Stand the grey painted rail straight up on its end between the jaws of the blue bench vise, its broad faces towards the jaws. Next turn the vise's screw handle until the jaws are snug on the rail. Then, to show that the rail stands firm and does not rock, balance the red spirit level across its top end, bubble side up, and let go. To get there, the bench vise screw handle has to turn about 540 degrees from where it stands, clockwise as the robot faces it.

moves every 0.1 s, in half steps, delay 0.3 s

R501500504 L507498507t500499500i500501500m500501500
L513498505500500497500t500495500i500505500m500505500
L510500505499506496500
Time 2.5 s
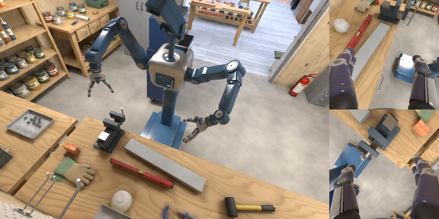C549 R406690444501597477408492462126t500425646i512574647m488574647e432614538 L547706387426567505505499600126t500575645i512426647m488426647e619634459

L505506506493516493500t500495500i500505500m500505500
L503510503486526488500t500496500i500504500m500504500
L500514503482536487500t500496500i500505500m500505500
L497516503479546484500
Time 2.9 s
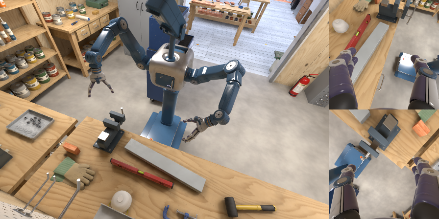C549 R406689444502597477408493462126t500425646i512574647m488574647e432614537 L547706387428569506508499600122t500570646i512431647m488431647e618634459

L494518503479550484500t500499500
L493520501479552484500t500490502i500508501m500508501
L492520500482550484500t500497501i500503501m500503501
L492518500484552485500t500491501i500508501m500508501
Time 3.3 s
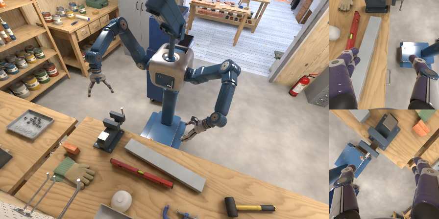C549 R406690444501597477408493462126t500425646i512574647m488574647e432614537 L547710387438577516536510593112t500566646i512436647m488436647e608631454

L489518500485552487500t500504498i500496499m500496499
L489518497485554487500i500495499m500495499
L489518497486554488500
L489518497486554488500
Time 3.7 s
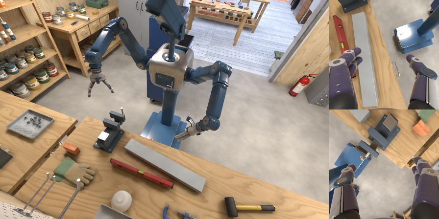C549 R406690444501597477408493462126t500425646i512574647m488574647e432614537 L544714386455586526569515571100t500559647i512442648m488442648e593629448

L487518495486554488500t500501500
L488518492488554487500
L488518492491554487500
L486518491492554488500
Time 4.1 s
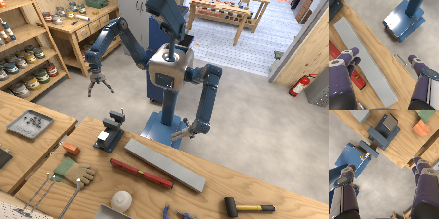C549 R406690443501597477408493462126t500425646i512574647m488574647e432614537 L542719384474592531592513538111t500565645i512436647m488436647e579632444

L485516492492554488500
L483516491493556487500
L483514491493556487500
L483516491495556486500
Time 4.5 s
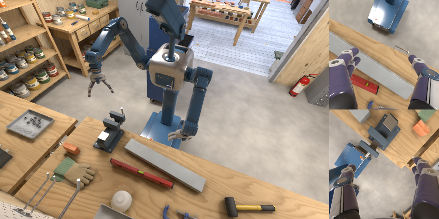C549 R406690444502597477408493462126t500425646i512574647m488574647e432614537 L539723382495595531600505499111t500565645i512436647m488436647e566635441

L482518492498556486500
L483518494499554487500
L483518494501554486500
L483518494501556486500
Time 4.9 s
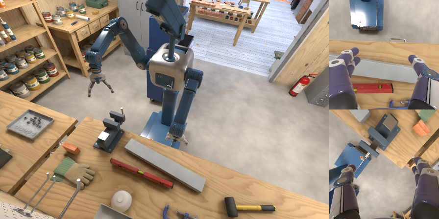C549 R406690444502597477408493462126t500425646i512574647m488574647e432614537 L536726378516595526591495460111t500565645i512436647m488436647e555640440

L483520497503556486500
L483522497505556485500
L483522497506556483500
L486524497508556482500
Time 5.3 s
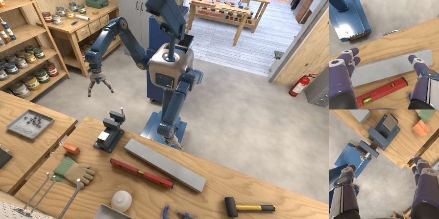C549 R406690443502597477408493462126t500425646i512574647m488574647e432614537 L532730375534593516568488428111t500565645i512436647m488436647e545646440

L486524497511556482500
L486524497511554482500
L487526498511554482500
L487528498512556481500
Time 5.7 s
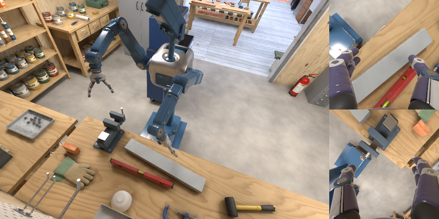C549 R406690444502597477408493462126t500425646i512574647m488574647e432614537 L527733370548588503533485407111t500565645i512436647m488436647e537652441

L487526495514554479500
L485526495514554479500
L489524497512550481500
L490524501512546481500
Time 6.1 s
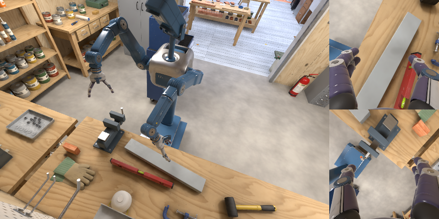C549 R406690444502597477408493462126t500425646i512574647m488574647e432614537 L522737365557582488493490401111t500565645i512436647m488436647e531659442

L495520507509534483500
L501518513508524488500
L508514517506514492500
hold
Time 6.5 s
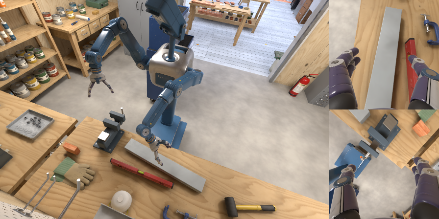C549 R406690444502597477408493462126t500425646i512574647m488574647e432614537 L517740360560575472459499409111t500565645i512436647m488436647e527666443

hold
hold
hold
hold
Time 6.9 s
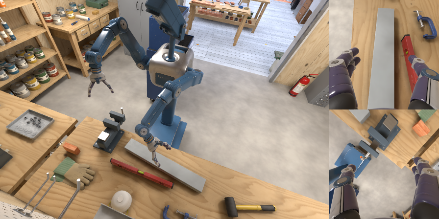C549 R406690444502597477408493462126t500425646i512574647m488574647e432614537 L515740359560574469453501412111t500565645i512436647m488436647e526667443

hold
L520512528
hold
hold
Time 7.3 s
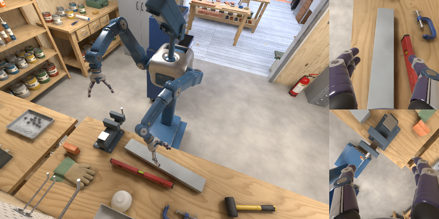C549 R406690444502597477408493462126t500425646i512574647m488574647e432614537 L515740358560574469453500412111t500565645i512436647m488436647e526666443

hold
hold
R501504507 L517518525
R501516507e501524445 L517532525e505584479
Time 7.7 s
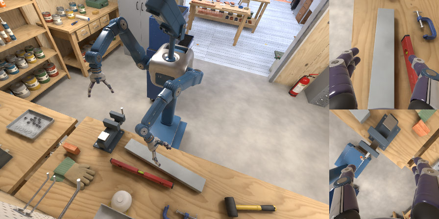C549 R406690444502597477408493462126t500425646i512574647m488574647e432614537 L516740359560574469453500412111t500565645i512436647m488436647e526666444

R500534506e501542445 L516548523e505602479
R500548506e499554443 L515562522e505614479
R500552506e498554445 L513564520e505616479
R500546506e499552446 L515558522503500497500e505612479
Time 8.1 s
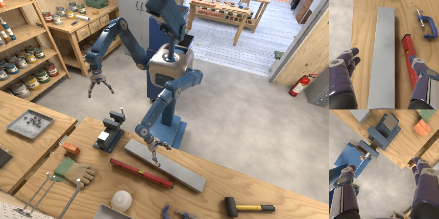C549 R406692444502597477408493462126t500425646i512574647m488574647e432615537 L516742359560574469453501412111t500565645i512436647m488436647e526667443

R501544507e499552446 L515554522e506608480
R501534507e502548446 L513542520e505602482
R500522508e503540448 L515532522e505592482
hold
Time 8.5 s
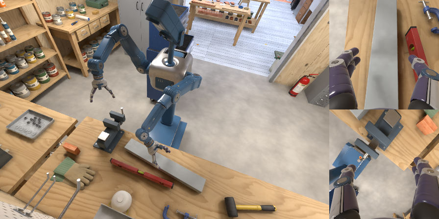C549 R406703443502597477408493462126t500425646i512574647m488574647e431625537 L516753359560574469453500411111t500565645i512436647m488436647e526677443

hold
hold
hold
L513512520
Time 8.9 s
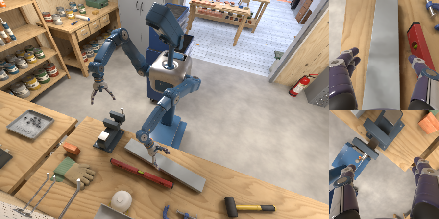C549 R406707444502597477408493462126t500425646i512574647m488574647e432631537 L516756359560574469453500412111t500565645i512436647m488436647e526683443

L513518520504502499500
L515526522
L515538522
L515548522501502499500
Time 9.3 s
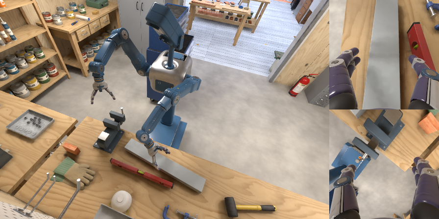C549 R406707444502597477408493462126t500425646i512574647m488574647e432631537 L516757359560574469453500412111t500565645i512436647m488436647e526683443

R501498504 L513552520
L513548520503502497500
L512538519
L512526519
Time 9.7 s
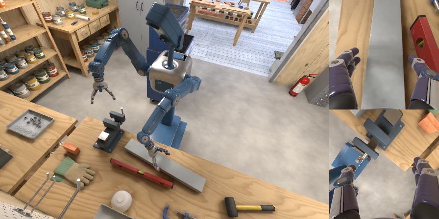C549 R406707444502597477408493462126t500425646i512574647m488574647e432631537 L516764360559574468453500412111t500565645i512436647m488436647e526685443

L512516522
hold
L513506520
Lt500494500i500504500m500504500
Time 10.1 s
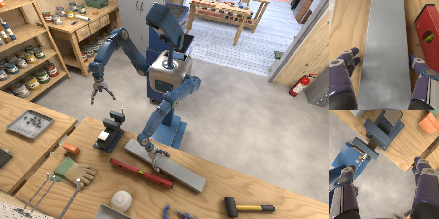C549 R406707443502597477408493462126t500425646i512574647m488574647e432631537 L516770359559574468452500412111t500565645i512436647m488436647e526689442

hold
Li500504500m500504500
Li500504500m500504500
Lt500498500i500504500m500504500
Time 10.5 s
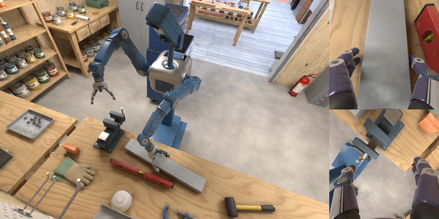C549 R406707444502597477408493462126t500425646i512574647m488574647e432631537 L516770359559574468452500412107t500562645i512438647m488438647e526690442

Li500504500m500504500
Lt500497500i500504500m500504500
Lt500497500i500505500m500505500
Lt500497500i500505500m500505500
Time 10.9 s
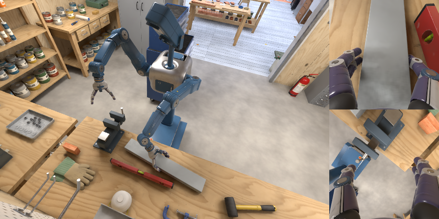C549 R406707444502597477408493462126t500425646i512574647m488574647e432631537 L516770359559574468452500412098t500558645i512443647m488443647e526690442

Lt500501500i500505500m500505500
Lt500502500i500505500m500505500
Li500505500m500505500
Li500505500m500505500
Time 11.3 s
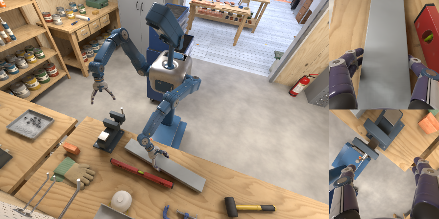C549 R406707444502597477408493462126t500425646i512574647m488574647e432631537 L516770359559574468452500412091t500556645i512448647m488448647e526690442

Lt500497500i500501500m500501500
Lt500488501i500506500m500506500
Lt500477500i500515500m500515500
Lt500466497i500525498m500525498
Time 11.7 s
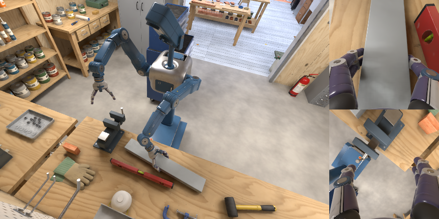C549 R406707444502597477408493462126t500425646i512574647m488574647e432631537 L516769359559574468452500412089t500558645i512451647m488451647e526689442

Lt500465496i500527497m500527497
Lt500464495i500529496m500529496
Li500528496m500528496
hold
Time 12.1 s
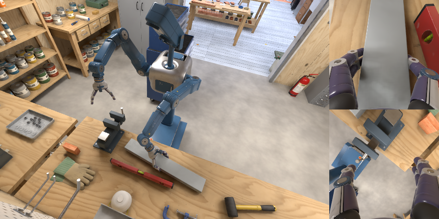C549 R406707443502597477408493462126t500425646i512574647m488574647e432631537 L516769359559574468452500412084t500554646i512452647m488452647e526689442

hold
hold
L512500519
L512492519
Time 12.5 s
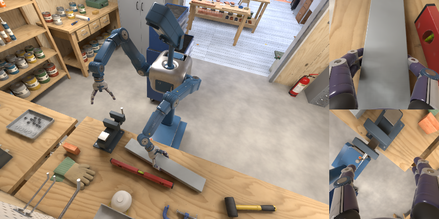C549 R406707444502597477408493462126t500425646i512574647m488574647e432631537 L516770360559574468452500412083t500553645i512452647m488452647e526690442

L511476517
L511458517501502499500
L509442519500500503500
L508428520500500506500
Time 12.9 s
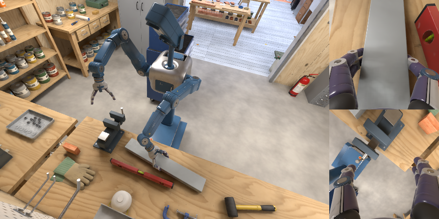C549 R406707443502597477408493462126t500425646i512574647m488574647e432631537 L516769359559574469452501412083t500553645i512452647m488452647e526689442

L509422516498498513500
L508424512498496518500
L505428509493492525500
L502426509493492531500
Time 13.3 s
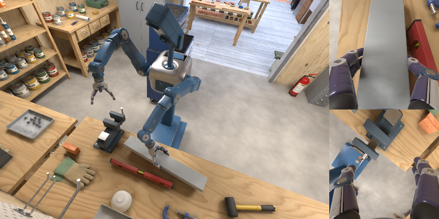C549 R406707443502597477408493462126t500425646i512574647m488574647e432631537 L516756359556576467452497412083t500553645i512452647m488452647e526680444

L502424511492492535500
L500424511490492536500
L495424513487490536500
L494426514487490536500
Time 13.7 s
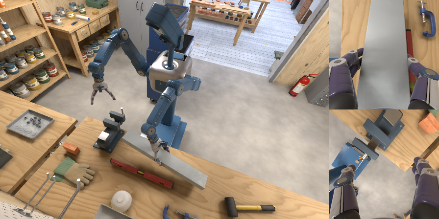C549 R406707443502597477408493462126t500425646i512574647m488574647e432631537 L516743358542584467459485410083t500553645i512452647m488452647e530665448

L492428515487492536500
L490426515487492536500
L491430517487490533500
L489430518486488535500
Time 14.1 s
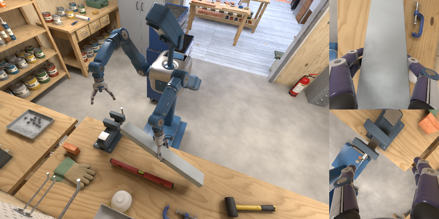C549 R406707443502597477408493462126t500425646i512574647m488574647e432631537 L515730359522590461471468410083t500552645i512452647m488452647e537651455

L488434519487488536500
L486434521490488536500
L486438521492488535500
L486438521493488537500
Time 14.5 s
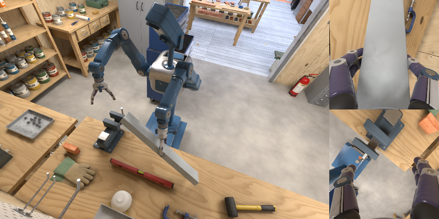C549 R406707443502597477408493462126t500425646i512574647m488574647e432631537 L512717361503588453488454412083t500552645i512451647m488451647e542641463

L485442519496486537500
L485446519497486535500
L482448519499486537500
L482450519501486537500
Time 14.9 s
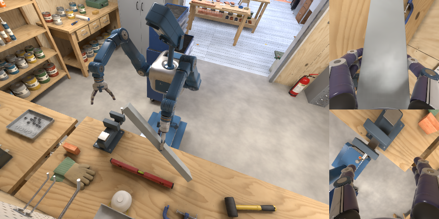C549 R406707443502597477408493462126t500425646i512574647m488574647e432631537 L508706363485584448508449415083t500552645i512451647m488451647e547634471

L481454520504486537500
L479458519506486536500
L477460519507486534500
L475466517510486534500
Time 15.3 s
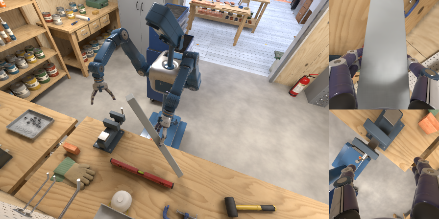C549 R406707443502597477408493462126t500425646i512574647m488574647e432631537 L504697365470578446530454417083t500552645i512451647m488451647e551631476

L472474517511486536500
L471480516513486534500
L468490516513486532500
L467496514514486530500
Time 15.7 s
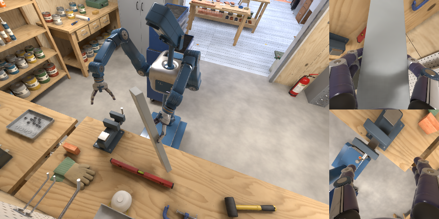C549 R406707443502597477408493462126t500425646i512574647m488574647e432631537 L498691367457573446549468419083t500552645i512451647m488451647e553629478

L470502514515488527500
L474504513512490522500
L481504512508494514500
L490502512507496510500
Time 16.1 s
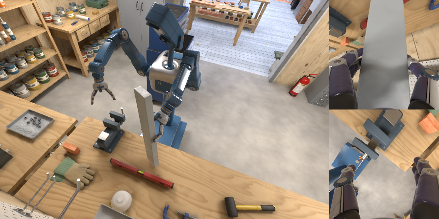C549 R406707443502597477408493462126t500425646i512574647m488574647e432631537 L491691368447567448562489422083t500552645i512451647m488451647e552630478

R501496510 L497496511
hold
hold
hold
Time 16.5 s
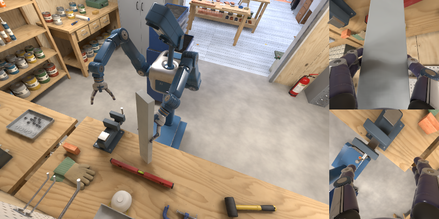C549 R406707443502597477408493462126t500425646i512574647m488574647e432631537 L487693369443565450566500425083t500552645i512451647m488451647e550631476

hold
hold
L502492511
L502492514499500501500
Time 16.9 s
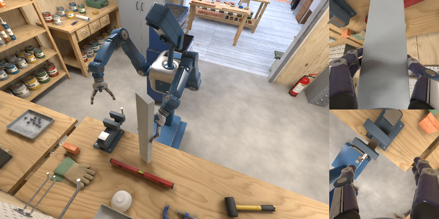C549 R406707443502597477408493462126t500425646i512574647m488574647e432631537 L487693369443565450566500425083t500552645i512451647m488451647e550631476

hold
L502492511
hold
L502494509
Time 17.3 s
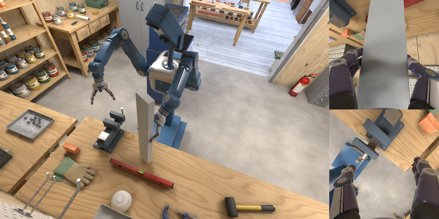C549 R406707443502597477408493462126t500425646i512574647m488574647e432631537 L487693369443565450566501425083t500552645i512451647m488451647e550631477

L502500509500500500500
L500506508500498500500
L498514507500496497500
L498518507500496497500
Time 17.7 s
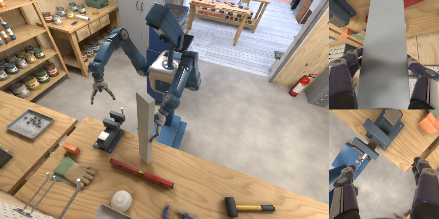C549 R406707443502597477408493462126t500425646i512574647m488574647e432631537 L487693369443565450566501425083t500552645i512451647m488451647e550631477

L500518508
L501516510500498500500
L501508510
L502502511
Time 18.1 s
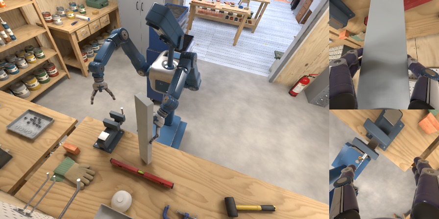C549 R406707443502597477408493462126t500425646i512574647m488574647e432631537 L486697368445566449568500427083t500552645i512451647m488451647e548632476

L502498511
hold
hold
hold
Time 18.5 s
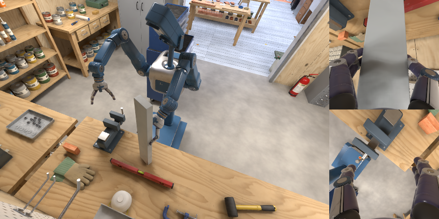C549 R406707443502597477408493462126t500425646i512574647m488574647e432631537 L486699369446566448569500427083t500552645i512451647m488451647e547632476

L501502507t500482499i500515499m500515499
Lt500499500i500500501m500500501
Lt500502500i500498500m500498500
Lt500504500i500496500m500496500
